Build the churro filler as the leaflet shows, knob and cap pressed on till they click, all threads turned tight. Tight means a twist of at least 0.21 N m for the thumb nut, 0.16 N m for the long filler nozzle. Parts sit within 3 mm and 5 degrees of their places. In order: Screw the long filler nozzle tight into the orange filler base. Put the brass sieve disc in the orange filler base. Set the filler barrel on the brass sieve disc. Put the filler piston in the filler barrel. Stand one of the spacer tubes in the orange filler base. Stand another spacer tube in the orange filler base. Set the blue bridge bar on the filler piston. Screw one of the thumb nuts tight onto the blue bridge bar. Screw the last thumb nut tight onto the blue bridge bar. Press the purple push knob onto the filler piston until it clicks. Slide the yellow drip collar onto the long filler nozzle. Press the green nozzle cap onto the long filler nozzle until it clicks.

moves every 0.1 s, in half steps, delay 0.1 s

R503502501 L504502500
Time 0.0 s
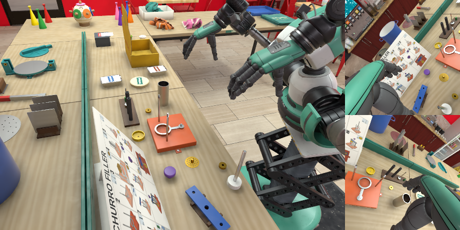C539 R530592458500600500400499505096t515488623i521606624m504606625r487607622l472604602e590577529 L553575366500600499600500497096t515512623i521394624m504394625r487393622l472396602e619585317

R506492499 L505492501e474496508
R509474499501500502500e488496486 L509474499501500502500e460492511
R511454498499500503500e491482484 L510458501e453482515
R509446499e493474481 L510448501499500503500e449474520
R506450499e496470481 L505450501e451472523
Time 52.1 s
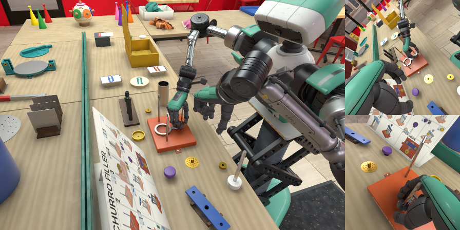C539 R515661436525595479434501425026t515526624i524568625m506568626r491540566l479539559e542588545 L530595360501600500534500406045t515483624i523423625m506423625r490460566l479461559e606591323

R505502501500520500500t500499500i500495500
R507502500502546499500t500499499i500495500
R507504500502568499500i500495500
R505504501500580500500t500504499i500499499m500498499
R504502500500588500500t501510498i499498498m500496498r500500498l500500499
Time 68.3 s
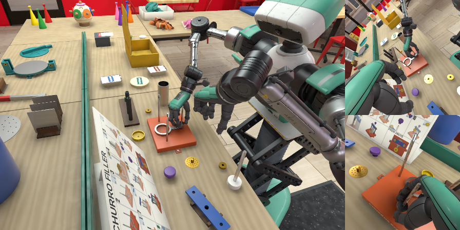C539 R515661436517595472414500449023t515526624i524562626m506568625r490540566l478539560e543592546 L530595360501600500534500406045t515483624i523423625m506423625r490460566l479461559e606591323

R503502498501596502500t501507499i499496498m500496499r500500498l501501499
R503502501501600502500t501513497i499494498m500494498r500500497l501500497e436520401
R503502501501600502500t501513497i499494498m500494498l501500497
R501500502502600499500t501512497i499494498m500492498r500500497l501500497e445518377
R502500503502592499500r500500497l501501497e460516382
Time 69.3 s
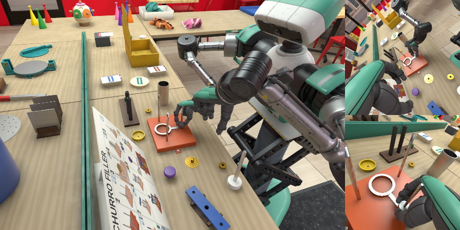C539 R513661435477594476429500571014t516532623i523555624m507567626r490540559l479540553e525603510 L529595360501600500534500406045t515483624i523423625m506423625r490460566l479461559e606591323

hold
Rt500506499m500494498r500500499
R505502509t500501500i500500499m500499500r500499501l500499501
R505502509502490499500t500499500i500501500m500501500
R504502507500470500500t500499499i500502500m500502499e505484532
R504502507500444500500t500498499i500502500m500502499e513474562
R502502508500416500500t499497500i500502500m500502500e528470597
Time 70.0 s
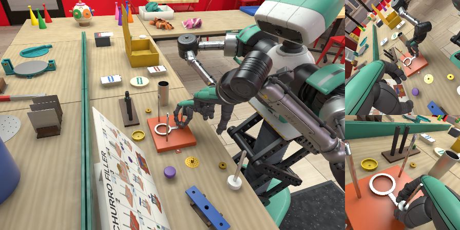C539 R514661435479594475423500564017t516530624i524557624m507569626r490540559l478539553e526601512 L530595360501600500534500406045t515483624i523423625m506423625r490460566l479461559e606591323

R502502508500406500500t499498501i500503501m500495500r500500507l500500507e540474609
R503502505500418500500t499498501e539482593
R502500503500444500500m500494500
R501498502498472501500t500504500i499498500m500497499
R504500502498490501500t501515496i499493498m499493497r500501499l501500498
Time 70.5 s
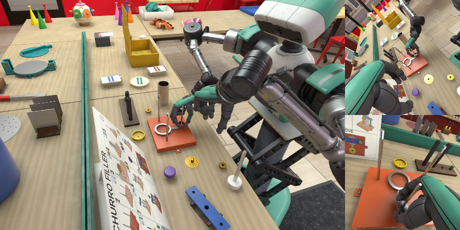C539 R514661436499595468400500504022t515527624i524561625m507566626r490540565l478539559e534596534 L530595360501600500534500406045t515483624i523423625m506423625r490460566l479461559e606591323

Rt502525492i498488496m499489495r500500497
R504500502500508500500t502525491i498489495m499488494l501500497
R502500503500528500500t500518494i498492497m500489495r500500497l501500497
R502500503502546499500t499519493i498492497m500488495r500500497
R503500505503552501500t499522492i499491497m500486494r500500497l500500498e468510433
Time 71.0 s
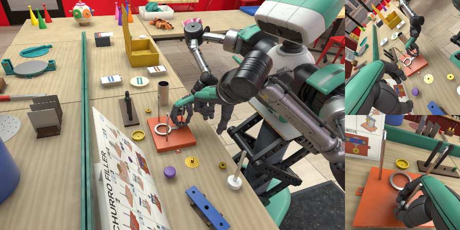C539 R514661435498594467400500508015t517532624i523557624m506565625r490540562l479539556e534596533 L530595360501600500534500406045t515483624i523423625m506423625r490460566l479461559e607591323

R503500505501544502500t499523491r500500497l500500498
R504500507501524502500t499523491i499491497m499483493l500500498
Rm498482492r499501498l500501498
R504500511502502499500
Rt495520492i499496499m498481492r500501498l500501498
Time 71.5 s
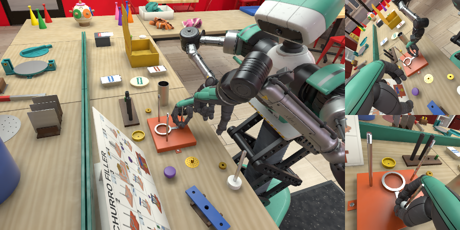C539 R514661435488594469406500535006t520537622i523551623m507565625r490540558l479540553e529598523 L530595359501600500534500406045t515483624i523423625m506423625r490460566l479461559e607591323

Rt497519492i498493497m499485493r500501499
R508502509502512499500t497515494i498494498m500486494r500501499l500501499
R508502509502534499500t496512495i499495498m500487495r500501499
R508502509502552499500t496510496i499496498m500488495r500502499e482516437
R508504509503560501500t496509497i499496499e482518429
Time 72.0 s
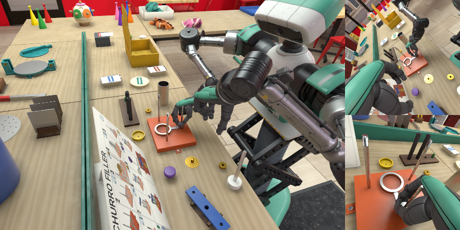C539 R513660435486594470410500544002t521541622i523551623m506564626r490542556l478541551e528599520 L530595360501600500534500406045t515483624i523423625m506423625r490460566l479461559e607591323

R508504509503550501500t496508497i499498499m499489495r499501500
R509504508502528499500t495499500i501505501m499496497r499500503l501499503
R509504508503500498500t495487502i501515501m499503498r500498508
R509504508503472498500t494483503i502518502m499506499r500498505l501498507
R508506507502444499500t493483502i500514501m500506499r500499503
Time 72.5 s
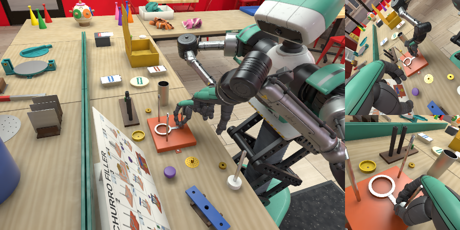C539 R513660435477594476428500569009t521538622i523557624m506566626r490542559l479541553e526602511 L529595360501600500534500406045t515483624i523423625m506423625r490460566l479461559e606591323

R503504505499418498500t493488500m500504500r500500502e526472593
R501500502499400498500t498496500i500502500m500501500r500500502l500500502
R501500502500392500500t500501500r500500502e553474612
R504500502498392501500r500500502
R504500502498394501500t501502500
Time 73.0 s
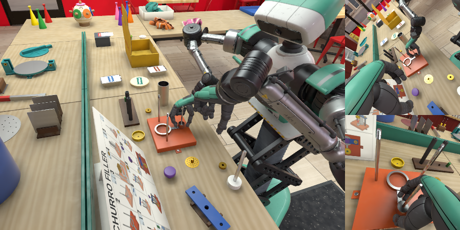C539 R514661436499595468400501504036t514521624i524571625m506571625r490541564l479539559e534596534 L530595360501600500534500406045t515483624i523423625m506423625r490460566l479461559e606591323

R502500503497402499500t501505500i500495500m500496500r500499501e528472537
R499498503497422499500t501505500
R497496502496446500500t501505500i500495500m500495500
Rt500504500i500495500m500495500
R503500501498500501500t500501500i500495500m500495500
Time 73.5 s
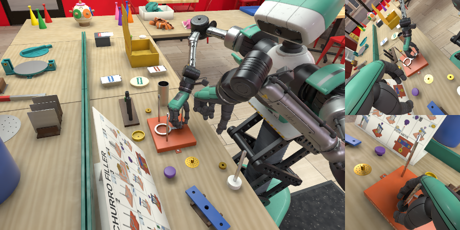C539 R515661436522595476424501435025t515527624i524566625m506567625r490540566l479539560e543590546 L530595360501600500534500406045t515483624i523423625m506423625r490460566l479461559e606591323

R505502501500526500500t500499500i500495500m501500500
R507504500502552499500i500494500
R507504500502580499500i500494500m500500499
R504502500501600502500t500504499i499498499m499497499
R503502501501608502500t500510498i499497498m499493498r500501498l500500499
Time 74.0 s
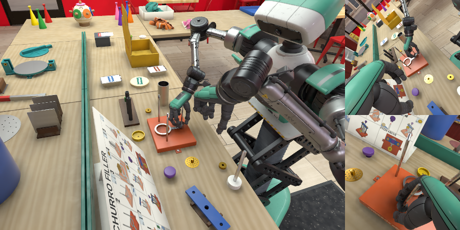C539 R515661436514595470408501460022t515526625i524559626m507567626r490540566l479539560e541593544 L530595360501600500534500406045t515483624i523423625m506423625r490460566l479461559e606591323

R503502501501608502500t501514496i498496497m499491497r500500497l501500497
R504502500501608502500t501514496i499494498r500500497e439528369
R504502502503602501500m500492497r500500497l501501497e453518370
R505500504503582501500t501511497i499498499r500500497
R507500508503556501500t501510497m499490496r500500497l500500498
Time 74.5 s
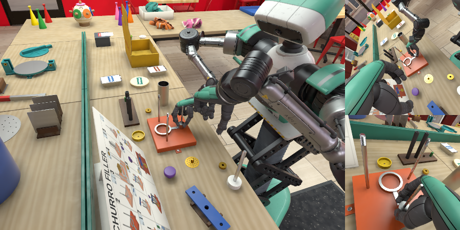C539 R514661435484594471414501550014t515531623i523555624m507566626r490540562l479540556e527599518 L530595359501600500534500406045t515483624i523423625m506423625r490460566l479461559e607591323

R508502509502528499500m499489496r500500497l500500498
R507502508502510499500t500508498l500500498
Ri500499500m499488495r500501497l500501498
Rt499510497l500501498
Rt499506498m499493497r500500499l500500499
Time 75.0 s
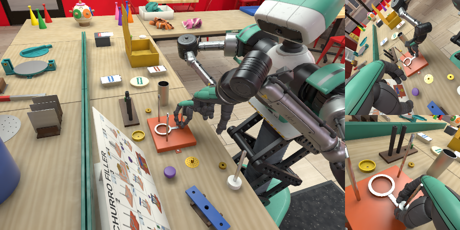C539 R513660435476594477429500571014t516532623i523555623m507566626r490541558l479541553e525602509 L530595360501600500534500406045t515483624i523423625m506423625r490460566l479461559e607591323

Rt500501500i499500500m500499500r500499501l500499501
R507502508501492497500t500499500i500501500m500501500
R507502508501472497500t500499500i500502500m500501500r500500501e504484530
R504504507502446499500t500498500i500502500m500502500e510472557
R504504507500418500500t500497500i500503500m500502500e524470594
R504502507500406500500t499502500i500502501m499495498r500500507l501499506e539476612
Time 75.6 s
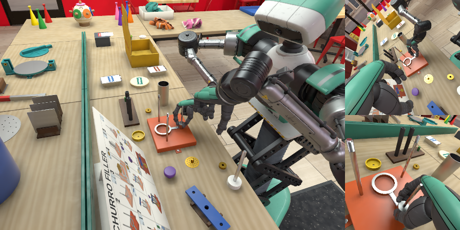C539 R514661435482595473418500557019t517530624i523558624m507569626r490540558l478540553e526599515 L530595360501600500534500406045t515483624i523423625m506423625r490460566l479461559e607591323

R503500505500416500500t500514497i499496499m499489496r500500505l501500504e540484594
R502500503500440500500t501524493i498489497m499486495r499501501l500501501
R502500503500468500500t501527490i498487495m499486494r500500497l501500498
Rt499525490i498487495r500500497l501500498
R502498503498498501500m500486494r500500497l501501498
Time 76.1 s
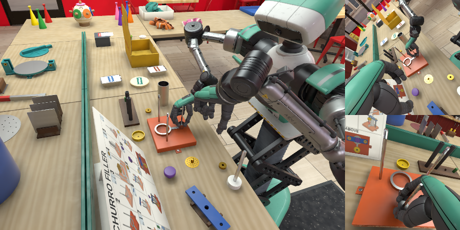C539 R514661435500595468400500501014t519533624i523558624m506565625r490540562l479540556e534595535 L530595360501600500534500406045t515483624i523423625m506423625r490460566l479461559e607591323

R503498505498506501500m500486495l500500498
R503500505500526500500t497523491r500501497l500500498
R503500505500542500500
R503500505500550500500l500501498e471506438
R504500507502544499500t495521491i499492497m500485494r499501499
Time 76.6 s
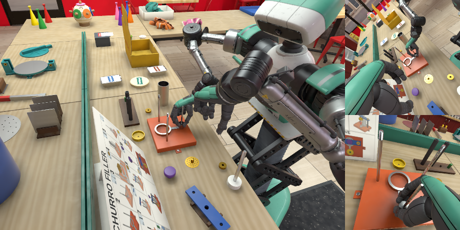C539 R514661435495594467401500516010t520535623i523555623m506565625r490541558l479540553e532597530 L530595360501600500534500406045t515483624i523423625m506423625r490460566l479461559e607591323

R505500509502526499500t494519492i499492498m500483493r499501499
Rt497517493i499493498m500484494l500501499
hold
Rt497519492i499492497m498483493r500501499
R506502510503508501500t497516493i499493497m498484493
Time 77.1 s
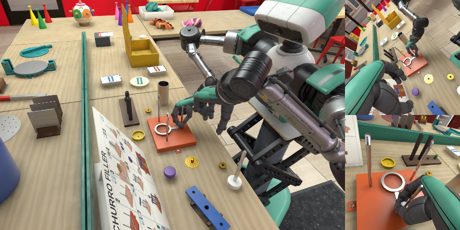C539 R514660435488594469407500536002t521542622i523552623m507564627r490542557l478542551e529597523 L530595360501600500534500406045t515483624i523423625m506423625r490460566l479461559e607591323

R506504510503530501500t496513495i499494498m499485494r500501499
R507504508502550499500t496511496i499495498m500486494
R507504508502558499500t495510496m499487494e483522434
R508504507502550499500t495508497i499496499m498488495r500500501e488518442
R509504508503528498500t495499500i500503500m499495496r500499503l500499501
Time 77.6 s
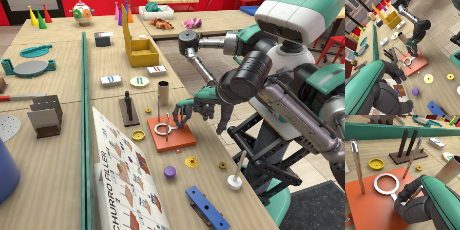C539 R513660435479594473421500561001t522543622i524553624m508564627r490543556l478542551e526600514 L529595360501600500534500406045t515483624i523423625m506423625r490460566l479461559e607591323

R511504507502502496500t494486502i501512501m499503498r500498508l501498506
R512504509501474497500t494480503i502516501m499507499r500499505
R508506507502446499500t492478503i500513501m499507499l500499504
R503506505502420499500t492483501r500500502l500500502e524472590
R500502504500400500500t497494500m500502500l500500502
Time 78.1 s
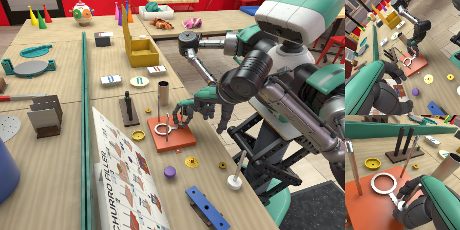C539 R514661436482595473417500556029t516526624i525568625m506570625r490541562l479540556e527600516 L530595360501600500534500406045t515483624i523423625m506423625r490460566l479461559e606591323

R502500503499392498500t500501500m500500501r500500502
R505500504500392500500r500500502l500500502e557480603
R504500502498392501500t501503500m500499500
R501498502497400499500t501505500i500496500m500496500r500499502e530470540
R499498503496418500500t501505500i500495500m500494500
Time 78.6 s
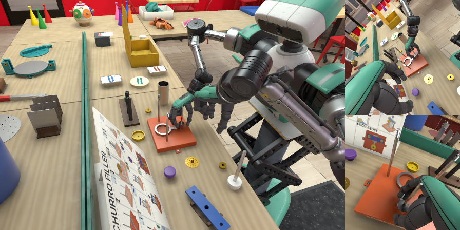C539 R515661436511595471405501469034t514522624i524570625m506571626r490541565l478540559e539593542 L530595360501600500534500406045t515483624i523423625m506423625r490460566l479461559e607591323

R497496502496442500500t501505500i500495500
R499498503497470502500t500504500i500495500m500494500
R503498501498498501500t500504500i500495500m500499499
R505500501500524500500t499500500i500495500e485500481
R505502501502550499500t500499500i500495500
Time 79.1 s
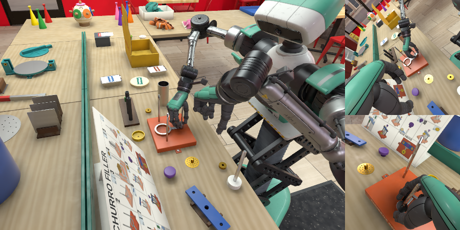C539 R515661436522595476426500433022t515527625i524563626m506565626r490540566l478540560e543590546 L530595360501600500534500406045t515483624i523423625m506423625r490460566l479461559e606591323

R505504501502578499500e472532468
R504504500500598500500t501507499i499498499m500497499r500500499
R504502500499608503500t501513497i499496498m500494498r500500497l501500498
R504500500501608502500t501517495i498494497m500492497e431522385
R503500501501608502500t501514496r500500497l501501497
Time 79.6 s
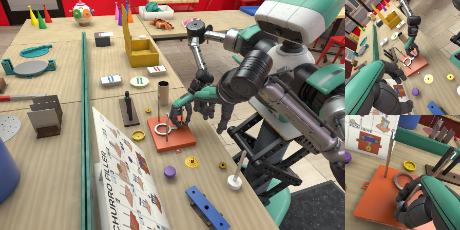C539 R514661436502594467400501495019t515529624i524559625m506566625r490540565l478540559e536596537 L530595360501600500534500406045t515483624i523423625m506423625r490460566l479461559e606591323

R502500503503604501500m499491497r500500497e451516371
R504500507503586501500r500500497l500500498
R505500509503560501500i500499500m499490496r500500497l500500498
R507502508502530499500m499489496r500500497l500500498
hold
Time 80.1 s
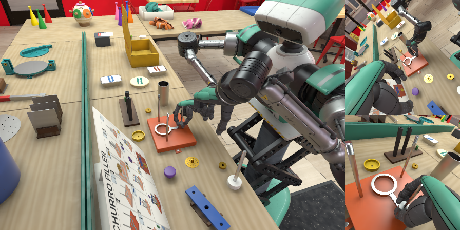C539 R513660435478594475426500567013t516533624i523554623m506567626r490540561l479540555e526601511 L529595359501600500534500406045t515483624i523423625m506423625r490460566l479461559e606591323

R507504508502502499500t499511497r500501497l500501498
hold
Rm500488495l500501498
Rt499507498m500492497
Rt500501499m500498499r500500501l500500501
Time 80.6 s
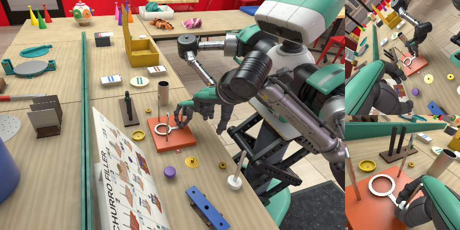C539 R513660435476594476429500571013t516533624i523554623m507567626r490541557l478542552e525602509 L530595360501600500534500406045t515483624i523423625m506423625r490460566l479461559e607591323

R505504509501494497500t500499500i500501500m499501500e500490507
R505504509501474497500t500499500i500502500m499501500
R504504507501450497500t500498500i500503500m500502500
R504504507502420499500t500498500i500503500m500502500
R504504507502406499500t499499500i501501502m500494499r500499508l501498506e537472608
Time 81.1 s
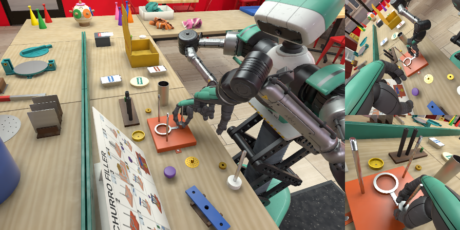C539 R514660435483594472415500552018t516530624i523556623m506569626r490541558l478541553e526599515 L530595360501600500534500406045t515483624i523423625m506423625r490460566l479461559e606591323

R504502507500416500500i500501502e540478594
R503500505500438500500t499500500i500504501m500494499e533486566
R504500502500466500500t499507499i499497499
Rt500518495i498491497m500493497r500501498l500500498
Rt501524492i498487495m500489495r500500497
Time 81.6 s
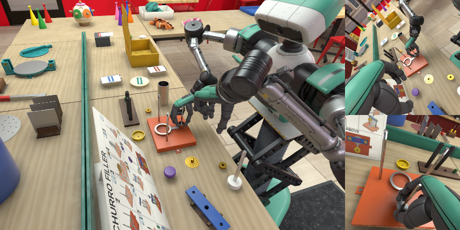C539 R514660436500595468400500501019t516529624i524560625m506566626r490540566l479539559e534594535 L530595360501600500534500406045t515483624i523423625m506423625r490460566l479461559e607591323

R502502503498506501500t500519494i499490497m500490496r500500497l501500497
R502502503500524500500t500519494i499490497m500489496r500500497
R502500503500542500500t499522492i498490496m499488495r500500497l501501498
R504500502500550500500t500525491i497489496m499487495r500500497l500500498e469508437
R503500505500546500500t500526490i497490496m499485494r500500497l500500498
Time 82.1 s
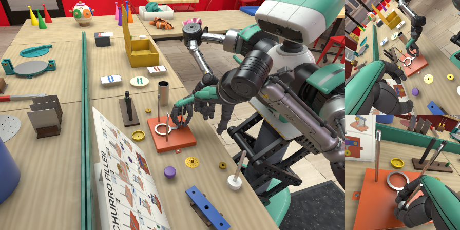C539 R514661435494594467402500520013t517532624i524555624m506565626r490540561l479540555e532595530 L530595360501600500534500406045t515483624i523423625m506423625r490460566l479461559e607591323

R504500507503528501500t499523490m499484493l500500498
Rt498519491i499492496r500501497l500501498
Ri499491496l500501498
hold
R507504508502508499500t496514494i498492497m500485494r499501499l500501499
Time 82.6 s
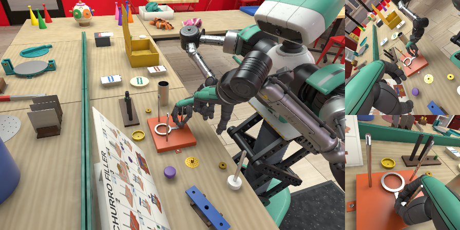C539 R514660435488594469407500536001t522542621i523552623m505564626r491541557l479541552e529596523 L530595360501600500534500406045t515483624i523423625m506423625r490460566l479461559e606591323

R507504508502528499500t496511496i498493498m500487495
R507502508502548499500t495509497i499494498m500488495r499502499
R507504508502558499500t495509497i499495498m500488495e483520434
R508504507502554499500t496509497m499489495r500501500
R509504508502532499500t495501499i500503500m499494497r500499502l500500501
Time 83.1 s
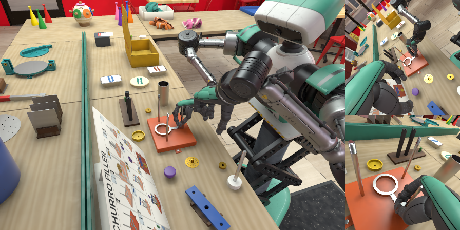C539 R513660435479594474423500564002t521541622i523552624m507564626r490542556l478542551e526599514 L529596360501600500534500406045t515483624i523423625m506423625r490460566l479461559e606591323

R511504507502506499500t495488502i501513501m499502498r500498506l501498505
R511506507502478499500t494482502i502517501m500507499l501497506
R510506506501450497500t492480503i500514501m500507500l501498506
R505506504501422497500t492483502m500505500r500500502e524474586
R502502503500402500500t497493500m500501500r500500502l500500502
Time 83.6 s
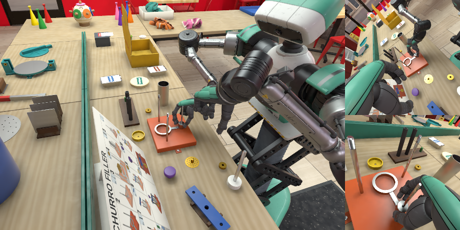C539 R514661436484595472414501552031t515524624i524569625m507571625r490540562l479539558e526599515 L530595360501600500534500406045t515483624i523423625m506423625r490460566l479461559e606591323

R502500503500392500500t500501500i500501500r500500502
R504500502500392500500t501503500r500500502l500500501e555478604
R504500502498392501500t501503500r500500502
R501500502497398499500t501504500i500497500m500497500e533470546
R499498503497418499500t501505500i500496500m500495500
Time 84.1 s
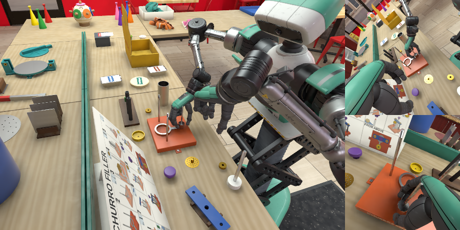C539 R515661436513595471407501462033t514522624i524571625m507571625r490540565l479539560e539593542 L530595360501600500534500406045t515483624i523423625m506423625r490460566l479461559e606591323

R498496501497440502500t500505500i500496500m500495500
R500498500497468502500t500504500i500496500m500495500
R503500501497494499500t500504500i500496500m500499500
R505502501499522498500t500500499i500496500m500501500
R505502501502546499500i500496500
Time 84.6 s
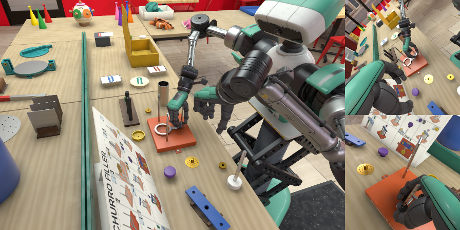C539 R515661436522594475425500434023t515527625i524564625m507566626r490540566l479539560e543589546 L530595360501600500534500406045t515483624i523423625m506423625r490460566l479461559e607591323

R505504501503576501500t500499500i500496500
R504502500501596502500i500495500
R504502500499606503500t500502500i500499500m500497499
R504502500501608502500t501508498i499498498m499495498r500500499l500500499
R504502500501610502500t501513497i499496498m499493498r500500497l501500497e435526367
